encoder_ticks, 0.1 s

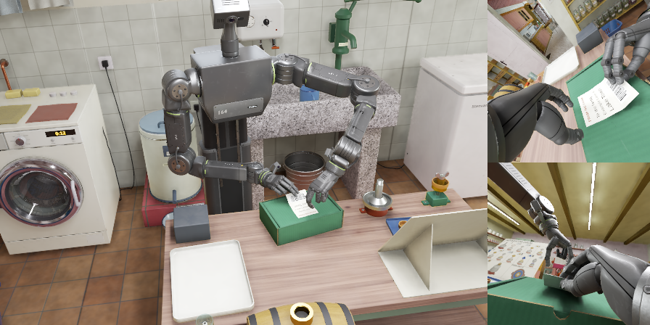R joints -3 8 -60 97 -99 -43 126, 397 112 103, 72 53 -44, 61 -20 77, 0, tips 13 34 104, 20 43 105, 5 45 106, -9 35 48, -19 35 44. L joints 78 50 -98 95 107 -44 -45, 501 146 126, 0 0 -100, -20 98 0, 40, tips 13 -13 105, 20 -66 105, 5 -66 105, -9 -34 55, -18 -33 50. Torso joints 782. Base. Camera 1541 -433 1004, -81 26 -52, 32 95 -4
2012,2134,1367,3156,920,1562,3482,0,13,34,104,20,43,105,5,45,106,-9,35,48,-19,35,44,2937,2617,928,3135,3262,1548,1533,40,13,-13,105,20,-66,105,5,-66,105,-9,-34,55,-18,-33,50,782,0,0,2048

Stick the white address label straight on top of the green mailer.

2012,2144,1373,3171,940,1587,3452,0,12,38,103,19,40,104,5,43,105,-9,36,48,-18,35,44,2930,2610,917,3149,3239,1568,1558,40,13,-13,105,20,-66,105,5,-65,105,-9,-34,56,-18,-33,50,782,0,0,2048
